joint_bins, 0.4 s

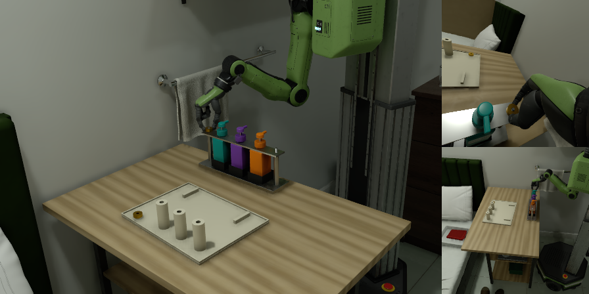R joints 0 5 124 -87 22, 466 -174 902, 5 15 -99, 95 -31 0, 11, tips 13 29 124, 16 64 125, 6 45 62, -11 43 56. Torso joints 751. Base. Camera 1099 1277 1505, -39 -83 -40, -90 44 -5

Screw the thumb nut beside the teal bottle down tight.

128 128 128 128 128 35 118 110 134 126 146 134 128 128 128 128 128 128 128 128 128 128
